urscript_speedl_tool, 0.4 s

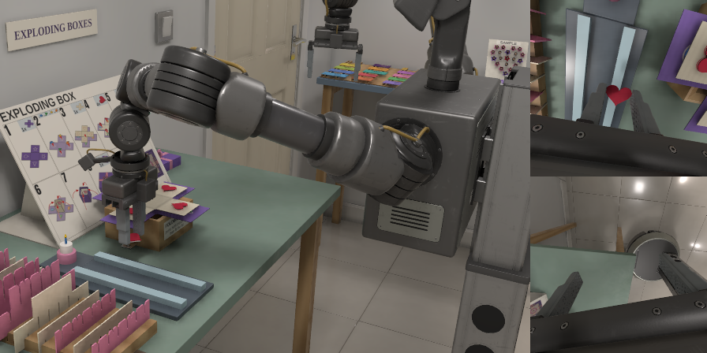R 198 380 1756, 0 100 0, 99 0 -10, 110. L -222 566 1142, 0 100 1, 42 0 91, 35. Base. Camera 653, 2 36 93, 100 -5 0

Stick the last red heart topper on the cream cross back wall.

speedl(in_tool([0.000, 0.000, 0.000, 0.00, 0.00, 0.00]), a=5) # right
rq_move(0) # right
speedl(in_tool([0.165, 0.189, -0.073, 0.01, 0.00, -0.03]), a=5) # left
rq_move(183) # left
set_base([0.000, 0.000, 0.000])
